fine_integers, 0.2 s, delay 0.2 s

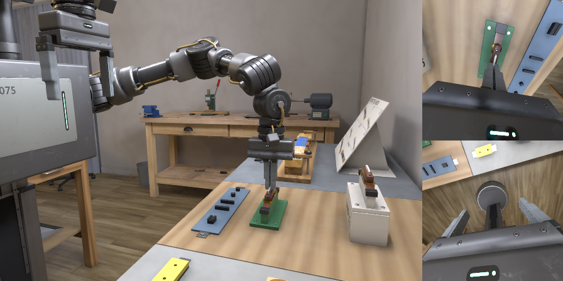R 376 -91 334, 0 0 -100, 0 -100 0, 110. L 640 239 83, 0 0 -100, -100 -1 0, 2. Base. Camera 779 -487 339, -38 91 -19, 92 38 -3
37589,-9112,33399,-31413,0,4,11000,64021,23853,8281,22362,-22064,-4,202,0,0,0

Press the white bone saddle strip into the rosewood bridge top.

37618,-9106,33384,-31414,1,6,11000,64040,23848,7152,22341,-22054,-40,0,-2,0,2
